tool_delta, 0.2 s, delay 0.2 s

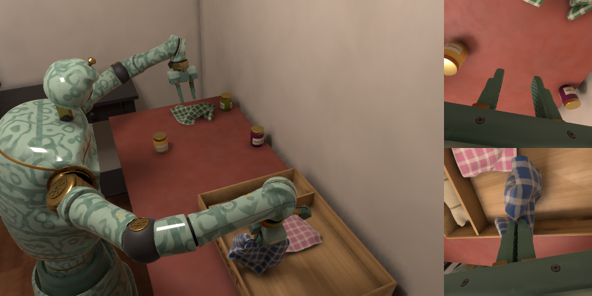R 92 752 617, -11 96 27, 34 30 -89, 3. L -145 731 1322, 17 96 -21, 93 -9 35, 40. Base. Camera 906, 0 60 80, 100 1 0

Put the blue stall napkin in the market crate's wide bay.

R500524499500500500497 L500500500 B500500500
